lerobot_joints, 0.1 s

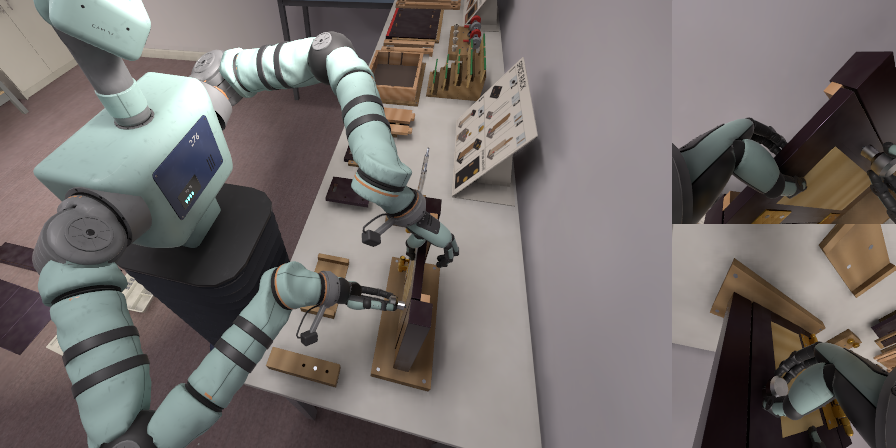R joints 49 57 -56 125 36 -64 -56, 519 -138 219, 100 1 -2, -2 61 -79, 27, tips 14 19 105, 20 58 105, 5 59 105. L joints 110 22 -94 70 -125 77 -124, 570 -62 278, 0 0 -100, -100 0 0, 37, tips 12 -14 105, 18 -63 105, 4 -64 105. Torso joints 329. Base. Camera 516 -396 795, -20 58 -79, 96 26 -6
{"right_j1.pos": 48.6, "right_j2.pos": 57.2, "right_j3.pos": -55.7, "right_j4.pos": 124.6, "right_j5.pos": 36.2, "right_j6.pos": -64.4, "right_j7.pos": -55.8, "right_grip.pos": 34, "right_thumb_x.pos": 14.0, "right_thumb_y.pos": 18.7, "right_thumb_z.pos": 104.7, "right_index_x.pos": 20.5, "right_index_y.pos": 58.0, "right_index_z.pos": 105.3, "right_middle_x.pos": 5.5, "right_middle_y.pos": 58.8, "right_middle_z.pos": 105.1, "left_j1.pos": 110.1, "left_j2.pos": 21.8, "left_j3.pos": -94.3, "left_j4.pos": 70.3, "left_j5.pos": -124.6, "left_j6.pos": 77.5, "left_j7.pos": -124.0, "left_grip.pos": 46, "left_thumb_x.pos": 12.5, "left_thumb_y.pos": -14.4, "left_thumb_z.pos": 104.7, "left_index_x.pos": 17.8, "left_index_y.pos": -63.5, "left_index_z.pos": 105.0, "left_middle_x.pos": 3.5, "left_middle_y.pos": -64.0, "left_middle_z.pos": 105.2, "t1.pos": 328.7, "forward.pos": 0.0, "left.pos": 0.0, "turn_left.pos": 0.0}

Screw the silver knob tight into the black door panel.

{"right_j1.pos": 59.6, "right_j2.pos": 53.1, "right_j3.pos": -64.7, "right_j4.pos": 123.4, "right_j5.pos": 48.2, "right_j6.pos": -89.4, "right_j7.pos": -60.7, "right_grip.pos": 42, "right_thumb_x.pos": 13.1, "right_thumb_y.pos": 15.4, "right_thumb_z.pos": 104.7, "right_index_x.pos": 20.5, "right_index_y.pos": 62.4, "right_index_z.pos": 105.4, "right_middle_x.pos": 5.4, "right_middle_y.pos": 62.3, "right_middle_z.pos": 105.1, "left_j1.pos": 110.0, "left_j2.pos": 21.5, "left_j3.pos": -94.3, "left_j4.pos": 69.5, "left_j5.pos": -124.6, "left_j6.pos": 77.3, "left_j7.pos": -124.3, "left_grip.pos": 27, "left_thumb_x.pos": 14.4, "left_thumb_y.pos": -28.2, "left_thumb_z.pos": 102.5, "left_index_x.pos": 17.8, "left_index_y.pos": -63.7, "left_index_z.pos": 105.0, "left_middle_x.pos": 3.5, "left_middle_y.pos": -63.9, "left_middle_z.pos": 105.1, "t1.pos": 328.6, "forward.pos": 0.0, "left.pos": 0.1, "turn_left.pos": 0.0}
